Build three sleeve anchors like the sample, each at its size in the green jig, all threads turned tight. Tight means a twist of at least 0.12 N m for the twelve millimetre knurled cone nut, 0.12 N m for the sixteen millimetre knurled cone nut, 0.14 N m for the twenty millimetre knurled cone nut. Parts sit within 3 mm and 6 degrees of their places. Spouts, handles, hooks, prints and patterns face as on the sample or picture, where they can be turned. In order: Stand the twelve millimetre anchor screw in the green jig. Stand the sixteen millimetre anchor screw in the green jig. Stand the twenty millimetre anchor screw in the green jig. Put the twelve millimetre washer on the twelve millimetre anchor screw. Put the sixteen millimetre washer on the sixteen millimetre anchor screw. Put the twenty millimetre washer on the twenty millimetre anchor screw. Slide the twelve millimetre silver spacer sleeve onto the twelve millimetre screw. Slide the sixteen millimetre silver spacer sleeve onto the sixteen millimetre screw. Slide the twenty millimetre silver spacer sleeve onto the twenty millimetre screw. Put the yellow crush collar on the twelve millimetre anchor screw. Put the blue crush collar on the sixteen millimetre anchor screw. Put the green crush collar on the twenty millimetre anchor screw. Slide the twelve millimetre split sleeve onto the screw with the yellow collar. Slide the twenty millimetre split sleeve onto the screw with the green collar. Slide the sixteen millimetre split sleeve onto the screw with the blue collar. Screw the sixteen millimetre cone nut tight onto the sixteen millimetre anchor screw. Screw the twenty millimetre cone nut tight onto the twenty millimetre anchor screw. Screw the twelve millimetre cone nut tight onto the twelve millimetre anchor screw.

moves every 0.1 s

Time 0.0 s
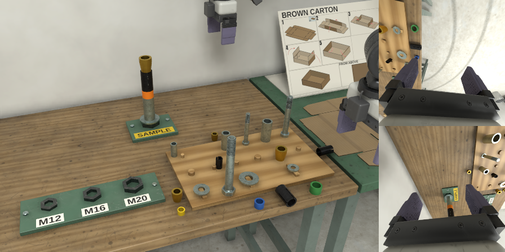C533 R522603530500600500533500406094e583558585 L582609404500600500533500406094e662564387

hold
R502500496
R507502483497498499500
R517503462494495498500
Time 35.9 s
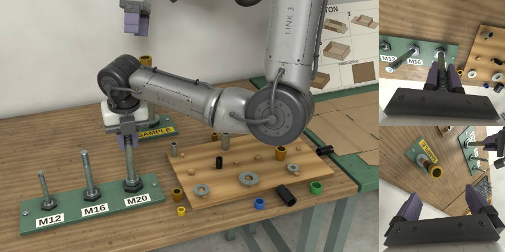C533 R463595515492591459490459410094e543571558 L464633439496599514596500527019e539585396

L501502500500515500500
L501502500500518500500
L502502500499517500500
L502502500499511500500
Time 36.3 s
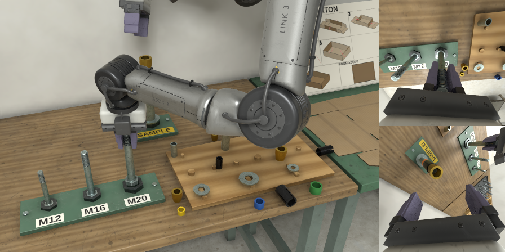C533 R463595515492591459490459410094e543571558 L465633439499599514600500504019e536584392

hold
hold
L501499499500493500500
L500496499500485500500
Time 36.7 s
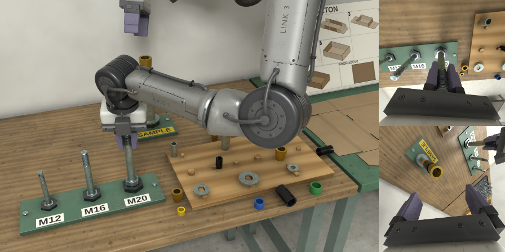C533 R463595515492591459490459410094e543571558 L465633439499599514600500506019e537584392

L499496499500482500500
L498498499500483500500e507503509
L499501499500489500500
L500503500500497500500
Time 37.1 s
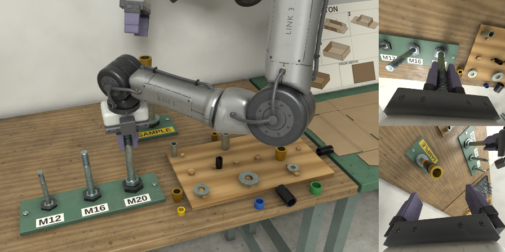C533 R463595515492591459490459410094e543572558 L464633438496599514596500529019e540586396

L500502501500507500500
L500501501500515500500
L501500501500519500500
L501500500500518500500
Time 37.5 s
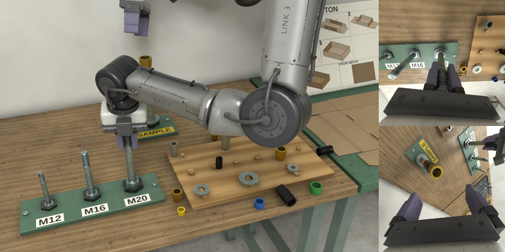C533 R463595515492591459490459410094e543572558 L465633439499599514600500508019e537585393

L501501499500511500500
hold
hold
L500498501499493501500
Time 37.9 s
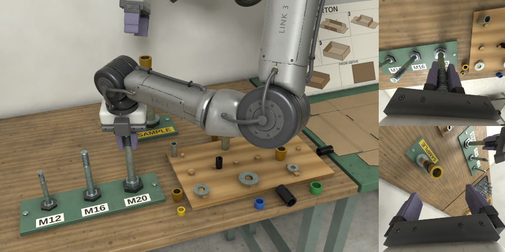C533 R463595515492591459490459410094e543572558 L465633439500599514600500503019e536584391

L499495502499485500500
L498495502500481500500
L497497501500482500500e507503510
L499501500500489500500
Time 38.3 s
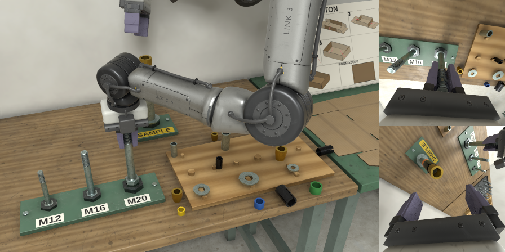C533 R463595515492591459490459410094e543572558 L464632439496599513596500528019e539586396

L500503500500498500500
L500503500500507500500
L501502500500515500500
L502502500500518500500
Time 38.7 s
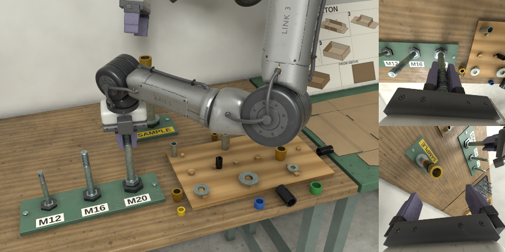C533 R463595515492591459490459410094e543572558 L464633439498599514599500515019e538585395

L502502500500518500500
L502502501500512500500
hold
hold
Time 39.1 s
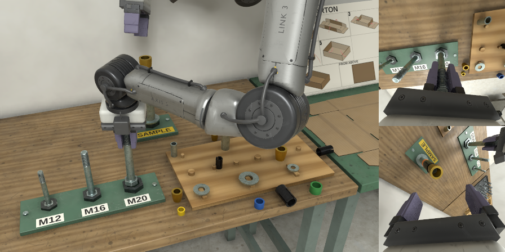C533 R463595515492591459490459410094e543572558 L464633439499599514600501502019e536584392

hold
L501499498500493499500
L501496496500485499500
L500496497500481500500
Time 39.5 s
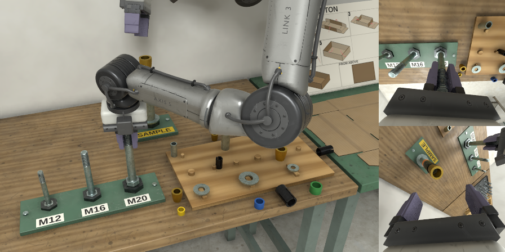C533 R463595515492591459490459410094e543572558 L465632438498599514599500513019e537585393

L498498498500483500500e508502509
L499501500500489500500
L499503500500497500500
L501503500500507500500
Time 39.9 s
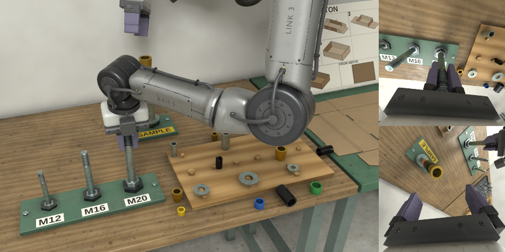C533 R463595515492591459490459410094e543571558 L464633438496599513596500528019e540585396

L501501500500515500500
L501502500500519500500
L501502500500518500500
L501502500500511500500
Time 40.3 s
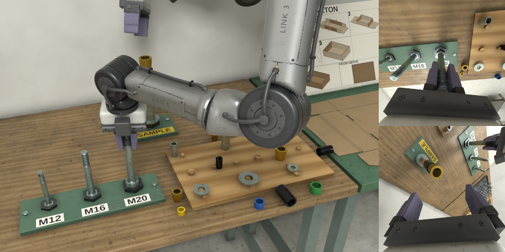C533 R463595515492591459490459410094e543571558 L465633438500599514600500504019e536584392

hold
hold
L500498502500493500500
L499495504500485500500
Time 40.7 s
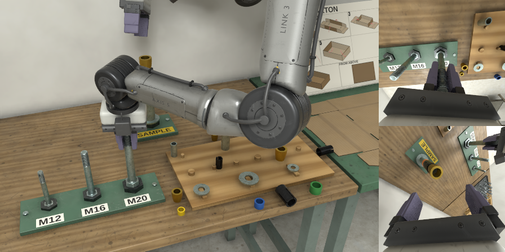C533 R463595515492591459490459410094e543571558 L465633438499599514600500506019e536584392

L498495504500482500500e506504512
L498498501500483500500e506503510
L499501499500489500500
L500503500500497500500
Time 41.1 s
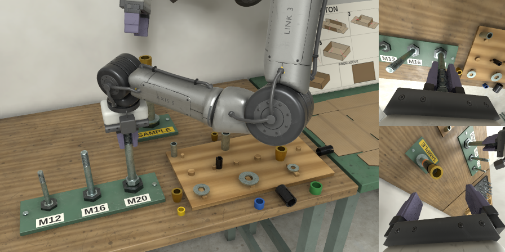C533 R463595515492591459490459410094e543571558 L464633439496599514596500529019e539586397

L500503501500507500500
L500502500500515500500
L501502500500519501500
L502502501499518501500
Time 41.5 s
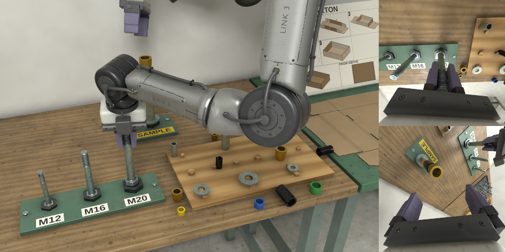C533 R463595515492591459490459410094e543571558 L464633439498599514600501509019e537585394

L502502501499511500500
hold
L502502500500501499500
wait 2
L502499500
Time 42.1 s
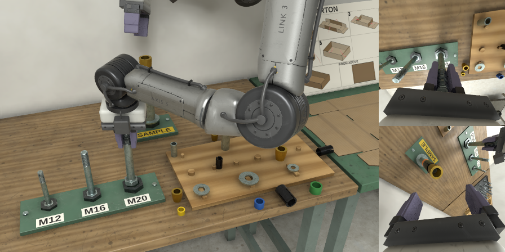C533 R463595515492591459490459410094e543571558 L464633440499599514600501503019e535584392

L502497500500500499500
L500496499500495500500
L499496498500490500500
L500498498500492500500
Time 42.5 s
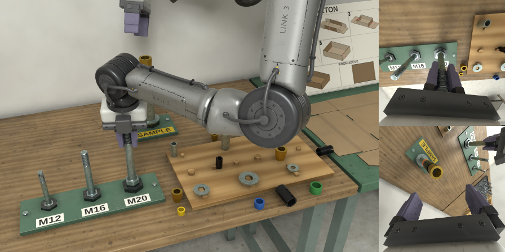C533 R463595515492591459490459410094e543571558 L465632439499599514600500510019e537584393

hold
hold
hold
hold
L499500500500498500500
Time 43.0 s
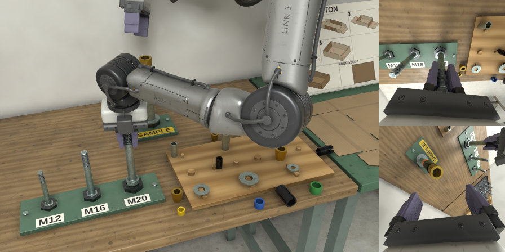C533 R463595515492591459490459410094e543571558 L465632439498599514599500512019e537585393

L499500500500497500500e500500499
L499501500
L500503500
L500503500500502500500
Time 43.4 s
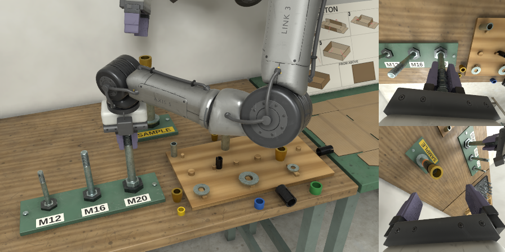C533 R463595515492591459490459410094e543572558 L465633439498599514599500515019e537585393

L500501500500504500500
hold
hold
L500499500
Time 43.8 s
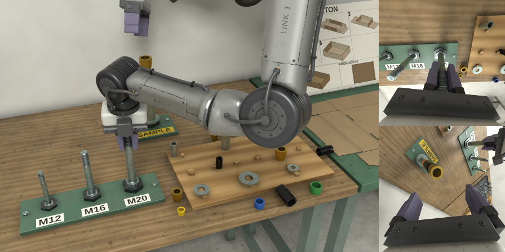C533 R463595515492591459490459410094e543572558 L465634439498599514599500511019e537584393

hold
hold
L500501500
L499503500
L500503500
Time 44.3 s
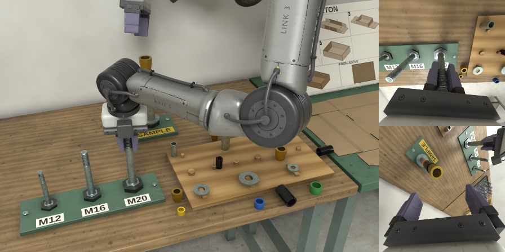C533 R463595515492591459490459410094e543572558 L465635439498599514599500512019e537585393

L500503500500500500512
hold
hold
hold
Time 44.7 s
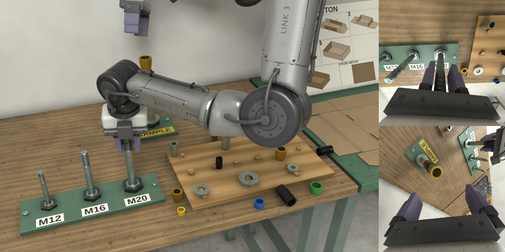C533 R463595515492591459490459410094e543572558 L465636439498599514599500512030e537585393

hold
hold
hold
hold
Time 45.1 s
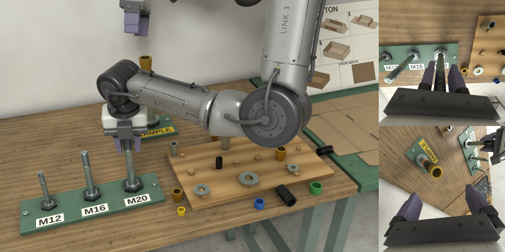C533 R463595515492591459490459410094e543572558 L465636439498599514599500512031e537585393

hold
hold
hold
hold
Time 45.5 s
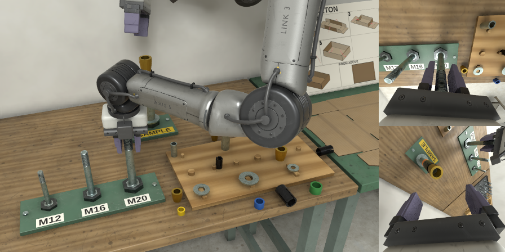C533 R463595515492591459490459410094e543572558 L465636439498599514599500512031e537585393

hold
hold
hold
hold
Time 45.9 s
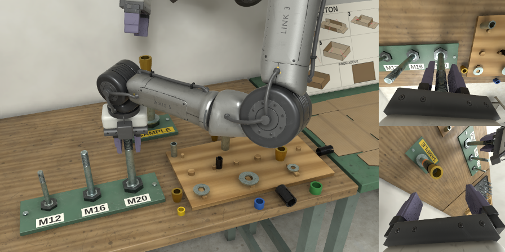C533 R463595515492591459490459410094e543572558 L465636439498599514599500512031e537585393

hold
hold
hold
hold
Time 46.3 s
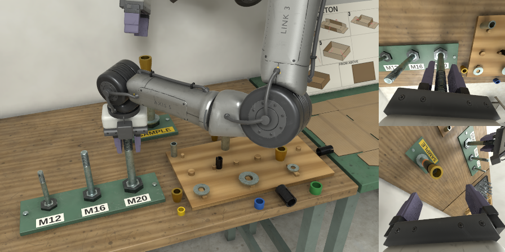C533 R463595515492591459490459410094e543572558 L465636439498599514599500512031e537585393

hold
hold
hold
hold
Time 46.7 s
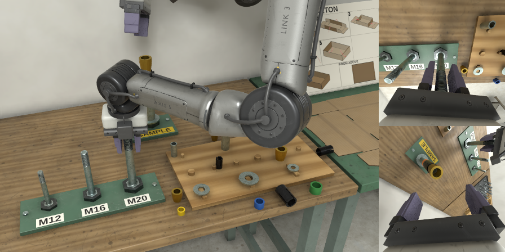C533 R463595515492591459490459410094e543572558 L465636439498599514599500512031e537585393

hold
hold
L500490500
L500478500
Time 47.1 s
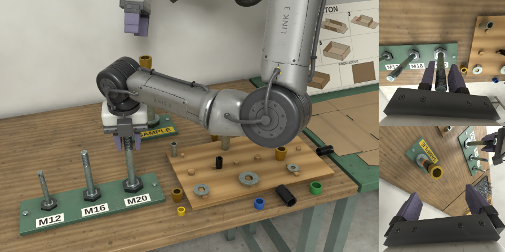C533 R463595515492591459490459410094e543572558 L465633439498599514599500511031e537585393

L500464499
L502456500e495497493
L513458502
L526468503502501500513
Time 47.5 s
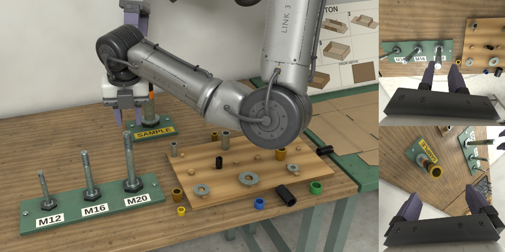C533 R463595515492591459490458410094e543571558 L468615439498599514599501511031e537584391

L540490506505502500500
L546509507508502500500
L549518508510502500500
L549519508511502501500e551488488
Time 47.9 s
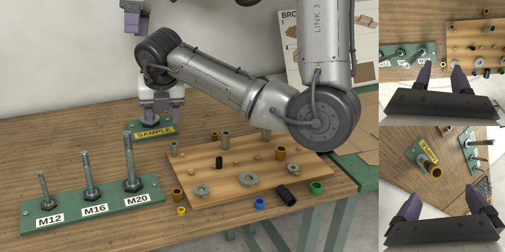C533 R463595515492591459490458410094e543571558 L488619443498596526600500508044e555582388

L549519508511503501500
L548519507511503500500
L548519508511503500500
L548519508510503500500
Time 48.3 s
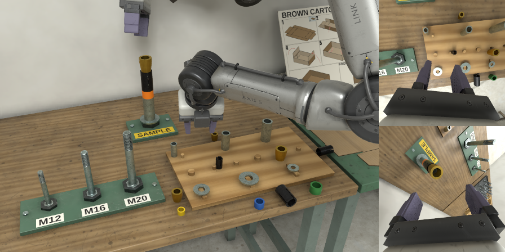C533 R463595515492591459490458410094e543571558 L509627446498591542600500504044e575575383

L549518507510503500500
L548518508511502500500e531478490
L548518508511502500500
L548518507511503500500
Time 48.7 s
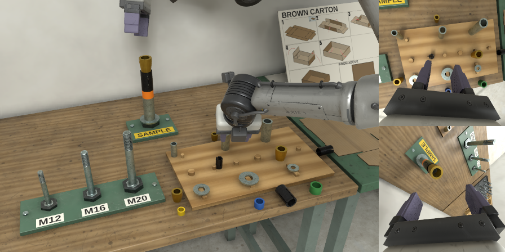C533 R463595515492591459490458410094e543571558 L530635450500583556600500500044e589566380

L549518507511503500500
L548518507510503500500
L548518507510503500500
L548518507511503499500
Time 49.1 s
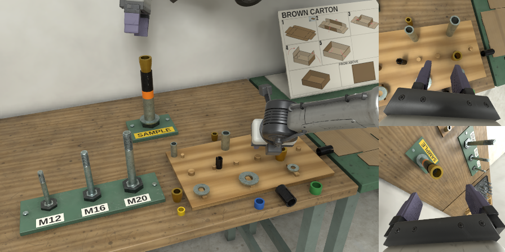C533 R463595515492591459490459410094e543571558 L551643453503573568600500496044e594559376

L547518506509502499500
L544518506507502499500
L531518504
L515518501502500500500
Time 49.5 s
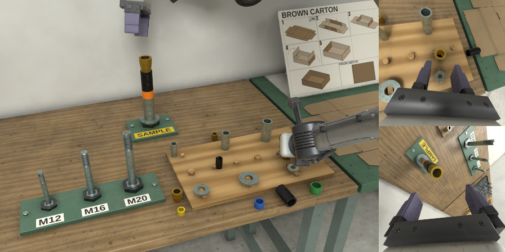C533 R463595515492591459490459410094e543571558 L567651455505567574600500494044e592559372

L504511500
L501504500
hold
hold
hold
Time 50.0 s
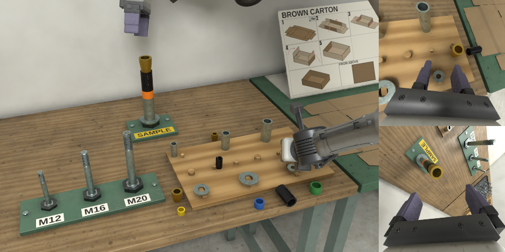C533 R463595515492591459490459410094e543571558 L567653455504567574600500494044e590561373

hold
L499508501
L498515501
L498518501
